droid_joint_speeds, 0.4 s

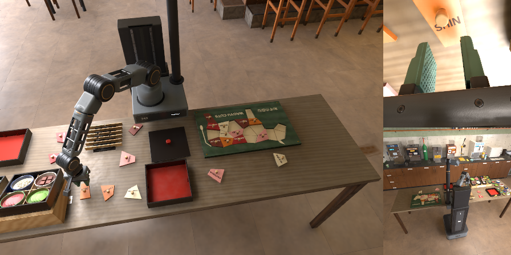R joints 42 61 73 0 47 -36, 474 -372 45, -1 1 -100, -10 -99 -1, 32. Torso joints 564. Base. Camera 1135 42 1148, -63 11 -77, 18 98 0

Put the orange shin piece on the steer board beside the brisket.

[-0.02, 0.07, -0.11, 0.00, 0.05, 0.01, 0.66, 0.000, 0.000, 0.000, 0.000]
